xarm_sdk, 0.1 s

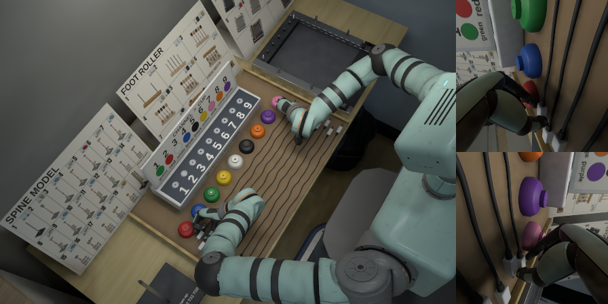R 477 -276 29, 1 -71 -71, 100 1 0, 8, tips 13 25 104, 13 53 105, 5 37 62. L 476 258 27, 0 71 -71, -100 0 0, 8, tips 13 -24 104, 13 -54 105, 5 -37 62. Base. Camera 161 461 1273, 29 -34 -90, -83 -56 -5
right.set_servo_cartesian([477.0, -275.7, 29.4, 179.6, 45.1, 90.1])
right.set_gripper_position(81)
right.move_thumb(12.6, 24.8, 104.5)
right.move_index(12.7, 53.2, 105.1)
right.move_middle(5.0, 36.9, 62.4)
left.set_servo_cartesian([476.5, 258.4, 27.5, 179.7, 45.0, -90.3])
left.set_gripper_position(88)
left.move_thumb(12.6, -24.5, 104.3)
left.move_index(12.8, -53.9, 105.4)
left.move_middle(5.3, -36.8, 62.2)
base.move(0.0, 0.0, 0.0)

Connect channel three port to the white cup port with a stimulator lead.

right.set_servo_cartesian([475.4, -275.9, 25.4, 179.9, 44.9, 90.3])
right.set_gripper_position(86)
right.move_thumb(12.5, 24.3, 104.0)
right.move_index(13.0, 54.1, 105.3)
right.move_middle(4.9, 36.8, 62.4)
left.set_servo_cartesian([476.2, 258.7, 25.0, 179.9, 44.9, -90.3])
left.set_gripper_position(91)
left.move_thumb(12.5, -24.0, 104.5)
left.move_index(12.5, -54.5, 105.1)
left.move_middle(5.2, -36.8, 62.0)
base.move(-0.1, 0.1, 0.0)
